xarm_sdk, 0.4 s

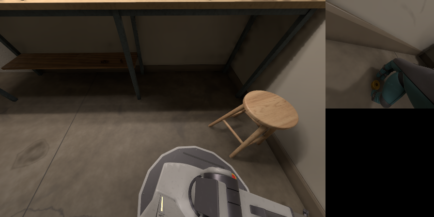R 68 -640 27, 0 1 -100, -46 -89 -1, 36, tips 15 22 122, 23 74 123, 6 74 122, -9 31 79, -18 33 70. Base. Camera 21 194 993, 54 20 -82, 34 -94 0
arm.set_servo_cartesian([67.9, -639.6, 27.0, -179.5, 0.2, -27.2])
arm.set_gripper_position(331)
arm.move_thumb(15.4, 22.4, 121.7)
arm.move_index(23.3, 73.6, 122.9)
arm.move_middle(6.3, 73.7, 122.3)
arm.move_ring(-8.6, 31.1, 78.6)
arm.move_little(-18.4, 32.5, 70.3)
base.move(0.0, 0.0, 0.0)

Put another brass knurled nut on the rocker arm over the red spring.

arm.set_servo_cartesian([67.8, -639.8, 16.9, -179.5, 0.2, -27.2])
arm.set_gripper_position(346)
arm.move_thumb(15.4, 21.1, 121.8)
arm.move_index(23.3, 74.0, 122.9)
arm.move_middle(6.3, 74.3, 122.3)
arm.move_ring(-8.6, 31.1, 77.6)
arm.move_little(-18.0, 32.3, 71.0)
base.move(-0.1, -0.1, 0.0)
